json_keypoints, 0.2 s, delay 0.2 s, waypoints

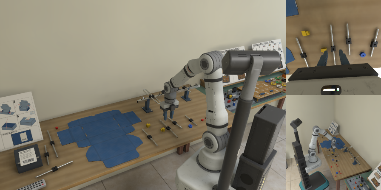R 434 -90 84, 0 0 -100, -33 -94 0, 37. Base. Camera -330 1009 1003, 58 -65 -49, -73 -68 2
{"arm": {"points": [434.1, -89.6, 203.9, 443.8, -63.0, 83.9, 424.9, -116.6, 83.9]}, "base": [0.0, 0.0, 0.000]}

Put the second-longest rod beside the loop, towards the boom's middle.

{"arm": {"points": [427.5, -87.2, 177.5, 436.6, -59.5, 57.7, 418.6, -113.5, 57.4]}, "base": [-0.1, 0.0, -0.001]}
